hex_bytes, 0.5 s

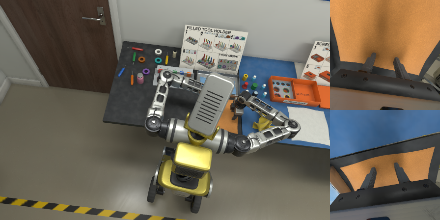R 528 1370 763, 0 100 0, -11 0 -99, 50. L 349 1369 780, 0 100 0, -11 0 -99, 50. Base. Camera 1387, 5 87 49, 100 -6 0

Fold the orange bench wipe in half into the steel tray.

80280085B8008008008AE7FC8038368008008008B0800800800
